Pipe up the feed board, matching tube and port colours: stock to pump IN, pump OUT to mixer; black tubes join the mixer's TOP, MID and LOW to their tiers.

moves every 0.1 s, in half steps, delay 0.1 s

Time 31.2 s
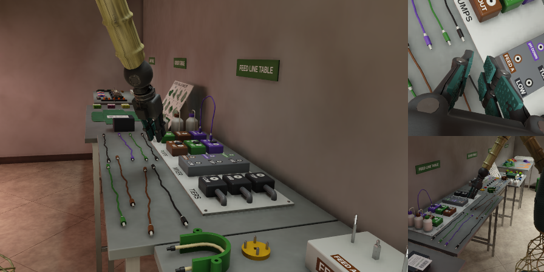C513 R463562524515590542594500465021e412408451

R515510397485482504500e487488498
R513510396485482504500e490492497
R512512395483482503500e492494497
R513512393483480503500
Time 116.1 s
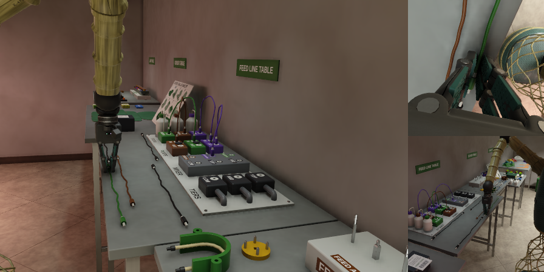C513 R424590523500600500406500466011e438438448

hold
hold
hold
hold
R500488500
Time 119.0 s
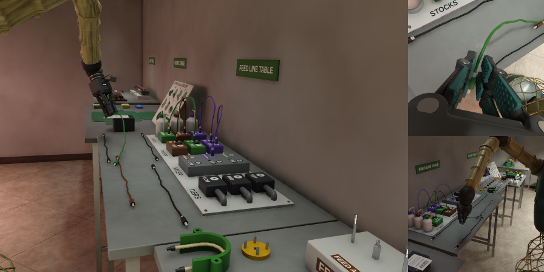C513 R401558623546586478458499409012e396437540

R581496440495476486500
R581498433497478488500e517464453
R579500431498480486500
R576500432498482486500
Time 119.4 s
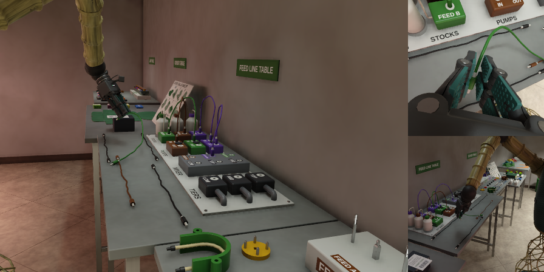C513 R419558611558580485475500403012e400429530

R578500433497482488500
R579500431497482488500
R578500430498482486500
R576500432498480486500
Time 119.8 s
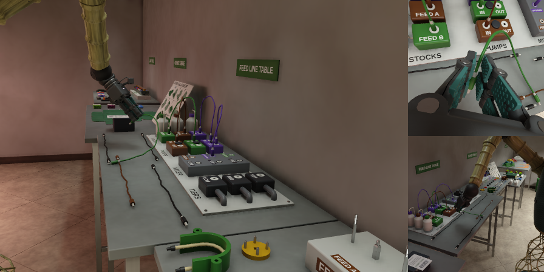C513 R436558595568573492489500401012e404424519

R576500432499480487500
R579500431501482486500
R580502437501480486500
R586502449501478486500
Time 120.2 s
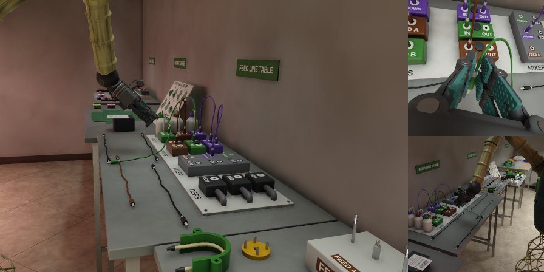C513 R454558580575566503504500400012e409421508

R594500462502478484500
R598502480503480485500
R602502500503480485500
R601502517503480485500e547536470
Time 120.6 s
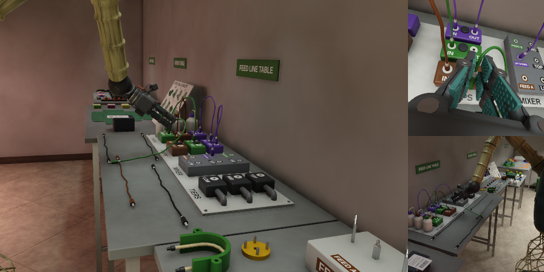C513 R475558573580557517520500402012e417424499

R599502527505480486500
R593512528505480486500
R580522526505484486500
R550534519505490489500
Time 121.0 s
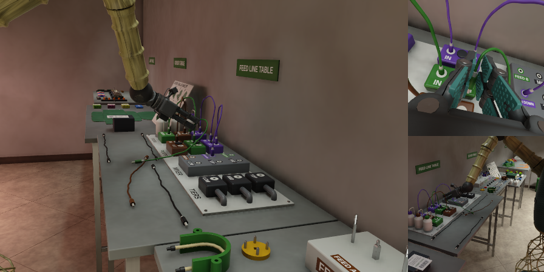C513 R496561578582549530534499406012e427435496

R523538509503496492500
R508528503504498495500
R500514503
R499506502
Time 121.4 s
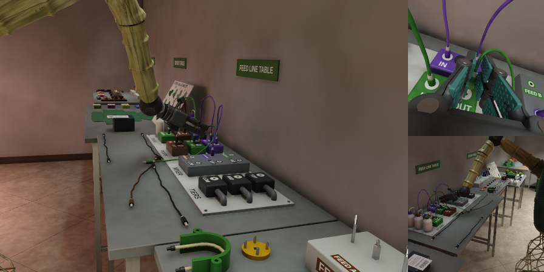C513 R501568580583544534537500407012e432442496

hold
hold
hold
R505502504498500499500
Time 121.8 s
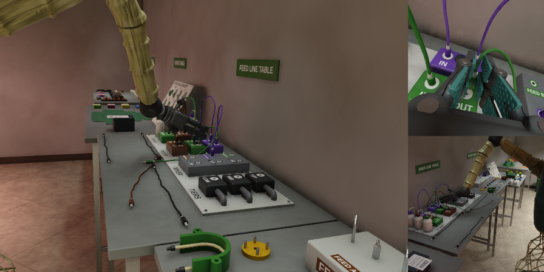C513 R501568580583544534538500407012e432442496

R507506507e506512505
R503510507e507512500
R497512500e504508501
R492512497
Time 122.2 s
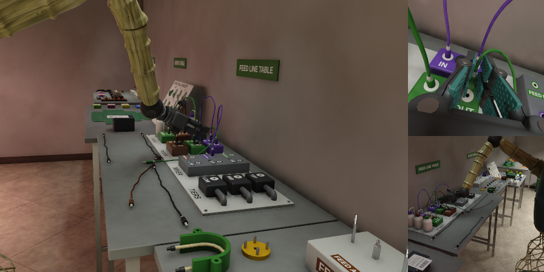C513 R502570581584544533537499407012e433445497

R492510497499500502500
R492506497499500504500
R488504496498500506500
R486504495498500506507
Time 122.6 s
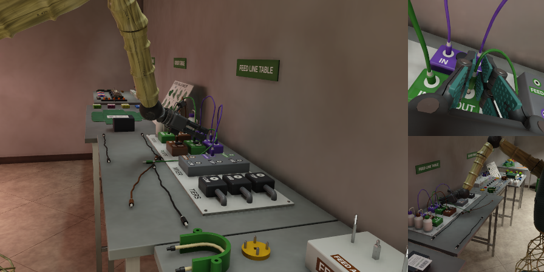C513 R501571580583544534537500407013e433444497

R486504495497500508500
R488506496497500508500
R486506495497500508500
R490506497
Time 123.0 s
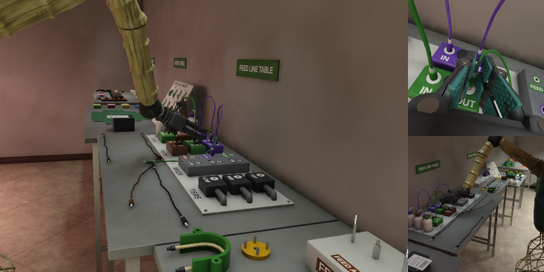C513 R499571580582547533537500407012e432443497

R494508498498500503500
R496508499
hold
hold
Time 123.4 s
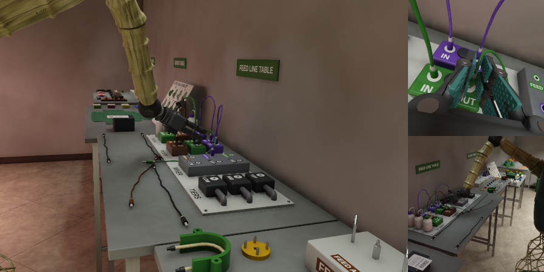C513 R499571580582547533537499407012e432443497

hold
R494506498
R492506497
hold
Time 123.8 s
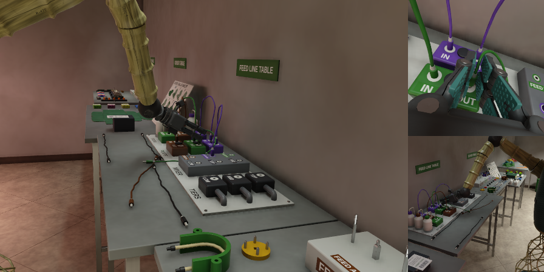C513 R499571580582547533537499407012e432443497

R497508498499500504490
hold
hold
hold
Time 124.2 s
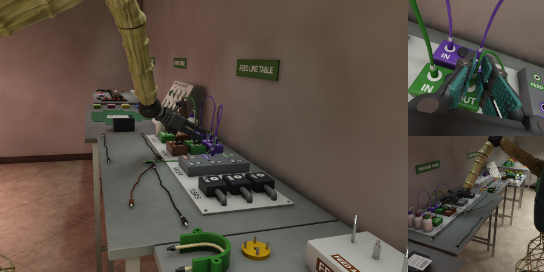C513 R499571580582548533537500407012e432443497

hold
R495518496498498503500
R495528496496498505500
R495534496495500506500
R495542496
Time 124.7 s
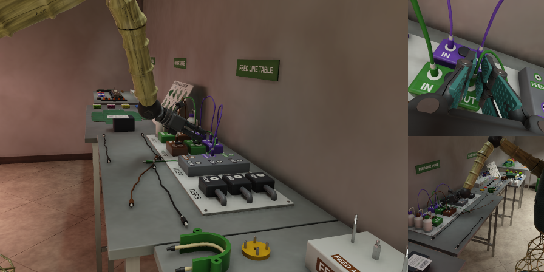C513 R499572580581547533538500408011e433444497

R495546494496500509500
R496542495
R498520496498500506500
R498506499498500503500
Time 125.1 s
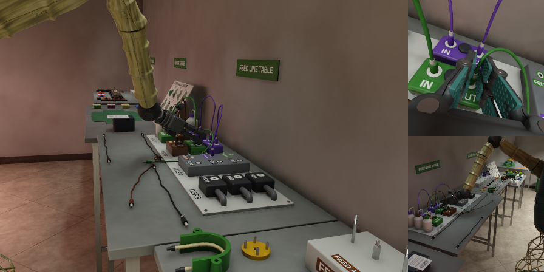C513 R498574579581548533538500407012e433445497

R500498500499500502500
R500494500
R500492500
hold
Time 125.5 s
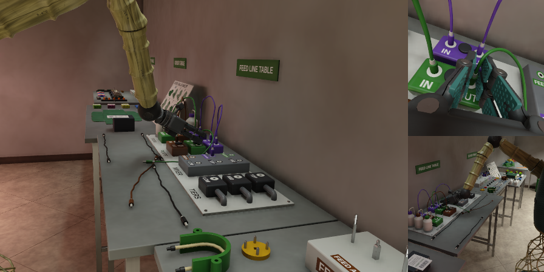C513 R499574579581549533538500407011e433444497

hold
R498498499
hold
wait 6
R500498500500500500510
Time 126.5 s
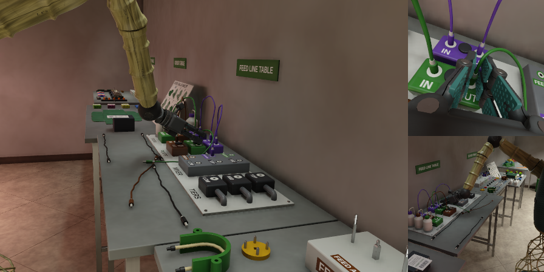C513 R499574579581549533538500407011e433444497

R500498500500500500509
hold
R497502500
R496500499
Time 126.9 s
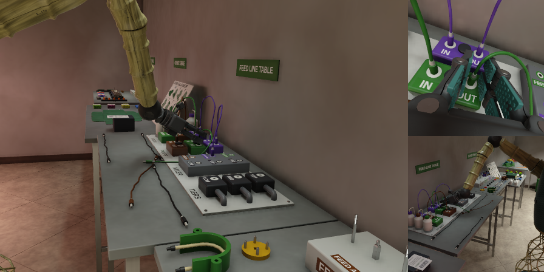C513 R499574579581549533538500407021e433444497

R485488494
R469472488
R448460477499502502500
R433452469497502508500
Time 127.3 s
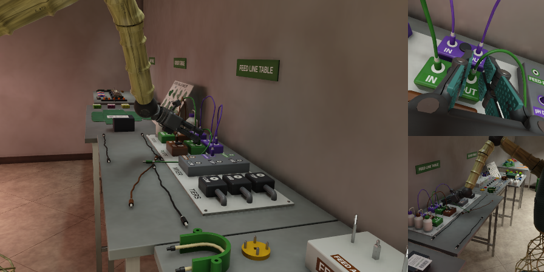C513 R492569576581549533537500407021e429438495

R430454464492500519500
R437458461487500528500e445416470
R447468464485502534500e437420481
R456478468486502537500
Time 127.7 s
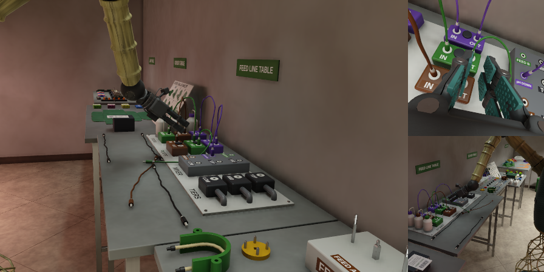C513 R478560568570565528537499407021e418421489

R461486472486502537500
R464490471485502534500
R472494477489502529500
R479496485492502521500e429472560
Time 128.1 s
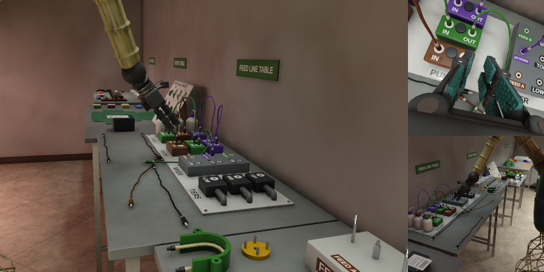C513 R471557562553583520536500407021e400408498

R482500487493500517500e469486522
R482502484493500517500e517498466
R476506478491502523500e563510413
R470508473489502529500e581522391
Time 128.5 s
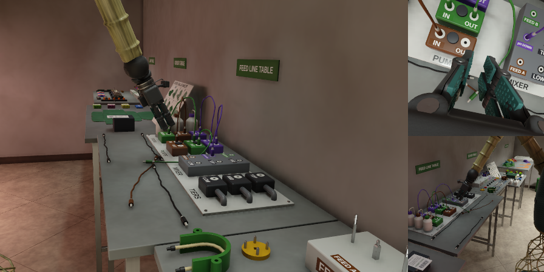C513 R466558559541590515535499406021e402407493

R464512471488500533500e583532392
R457516471487500535500e586546395
R456524468487500538500e581556408
R459534465487500538500e573562430
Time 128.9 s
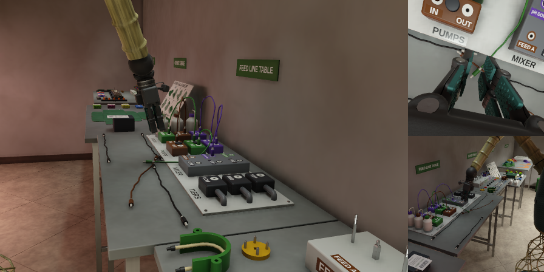C513 R458561552517598506535500406021e419416472

R465544470488502531500
R477550481493502520500
R486546492496500512500
R495532496
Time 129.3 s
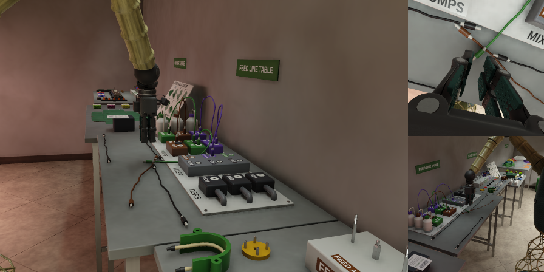C513 R452571547500600500535500406021e429427466

R500516497
R500504500
hold
hold
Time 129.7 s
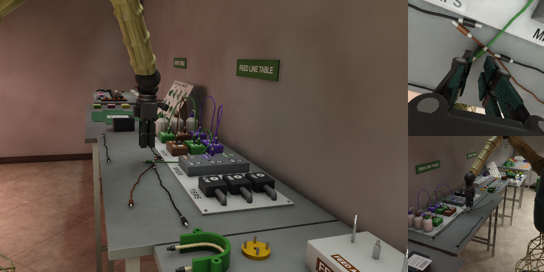C513 R452573547500600500534500406021e430428467

hold
R503500500501504496500
R506500499502510494500
R510502497503518490500e472472532
R516504495505526484500e458462551
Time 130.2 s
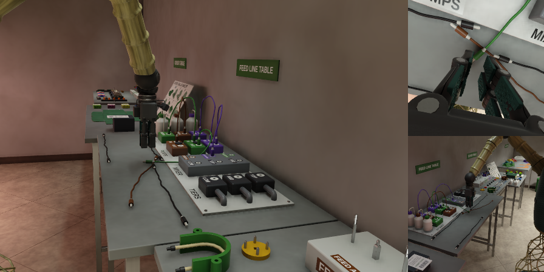C513 R453574547503600501529500404021e427425471

R518504496502528480500e450460565
R518502496501528481500e446462577
R519502494501530481500e438464589
R517504493500530480500
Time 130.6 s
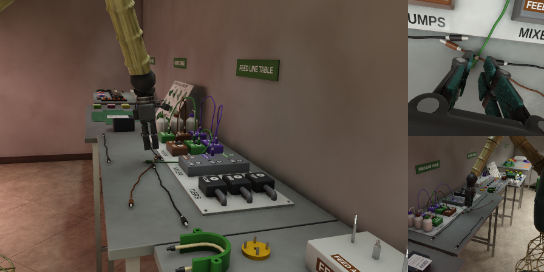C513 R458574546517599501508500400021e416417487

R516504495500530480500
R515502496500528480500
R512502497497524483500
R510502497497518488500
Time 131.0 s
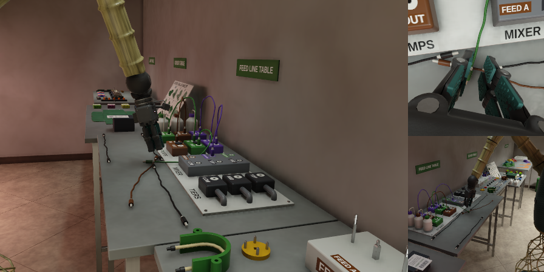C513 R461575545530595496486500401021e401414508

R507502497497512490500
R504502498499508494500
R502500501500504497500
R500500500
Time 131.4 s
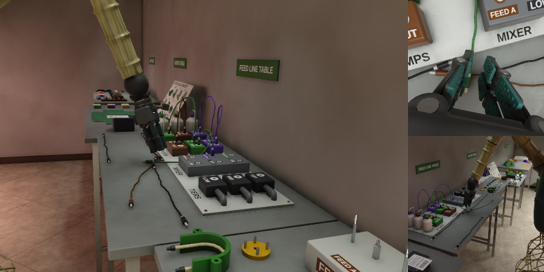C513 R462576544535593492478500403021e396415516

hold
hold
R495508504503498507500
R491518506502494514500
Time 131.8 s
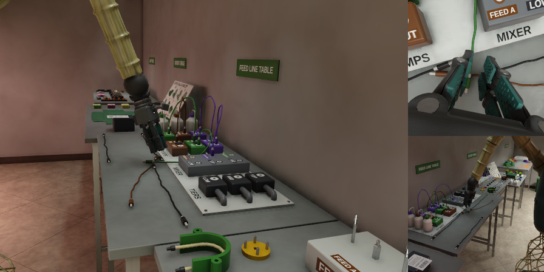C513 R462576544535593492478500402021e398415514

R488530506504490522500e585524421
R487536508504488525500e595534410
R491534506504492518500
R499528502
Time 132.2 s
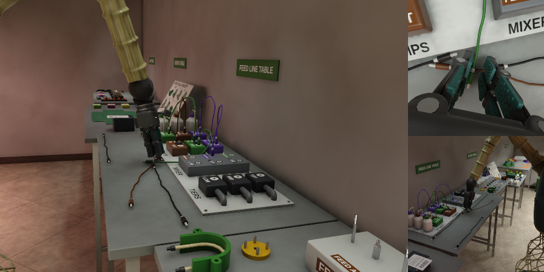C513 R460583546520598496485499401021e415422498

R500522503
R500518503
R501514498
R502508497
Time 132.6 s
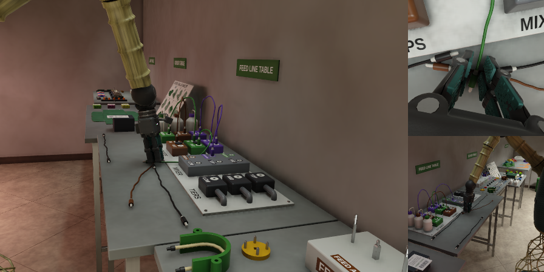C513 R460588546519598497485500401021e417425500

R501504498499500502500
hold
R501504498500500500490
hold
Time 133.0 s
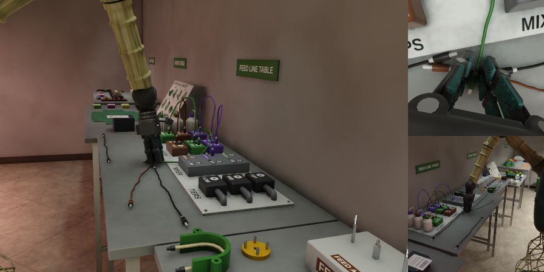C513 R460588546518598497485500401021e418425499

hold
hold
hold
hold
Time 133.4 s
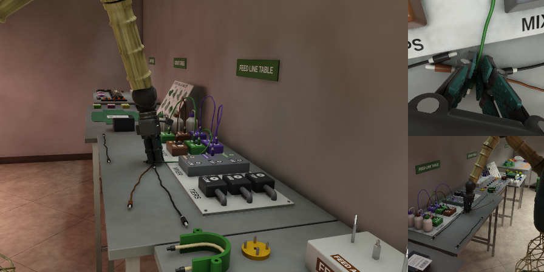C513 R460588546519598498485500401012e418425499

hold
Re513508485
Re525512469
Re530514462
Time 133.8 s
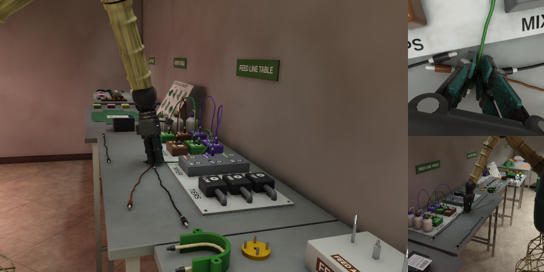C513 R460588546519598497485500401012e421426495

Re530516462
Re529520460
R500496500e521514464
R500484500e508498471
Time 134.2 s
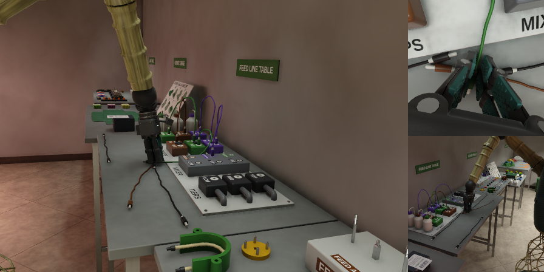C513 R460588546519598497485500401012e426429486

R506462495498494496500e490476476
R515436486498488489500e474456471
R523428475499480484500e462444467
R533432465498474482500e456442473
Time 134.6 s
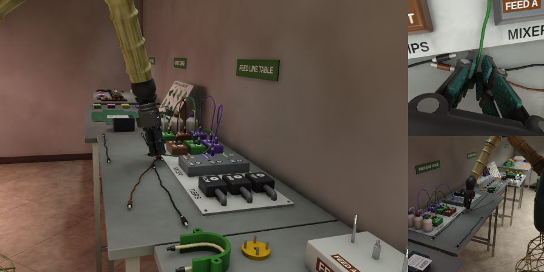C513 R464576543526597498494500400012e422421480

R538438461501472478500
R540440462502472477500
R537442463502472477500
R537440460504472478500
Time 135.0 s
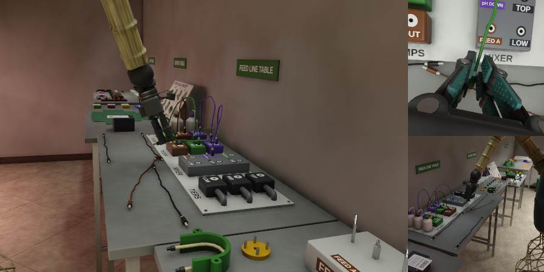C513 R472563534541591507516500401012e411409475

R537442463504472478500
R539448467506472477500e500486408
R544454473508472479500e527510371
R550460479508472479500e538528359
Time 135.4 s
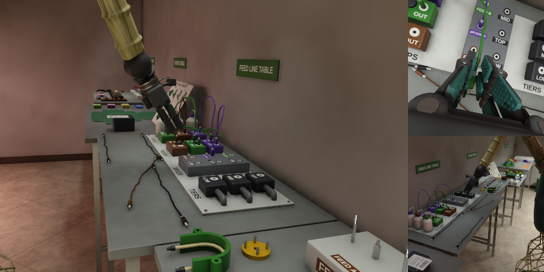C513 R481551526552583521537500407012e409405456

R554466487510470480500
R555474495511470478500
R561480505512472479500
R565488510514472481500
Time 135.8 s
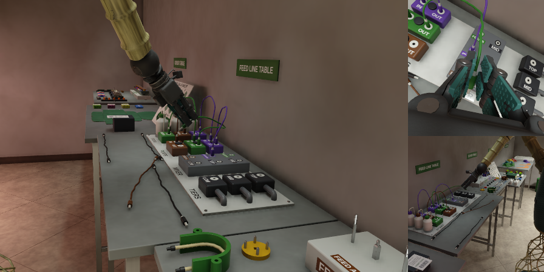C513 R493545525557572539557500418012e418417429

R569494518516470482500
R571496522517470483500
R574500524517470483500
R573502528519470484500
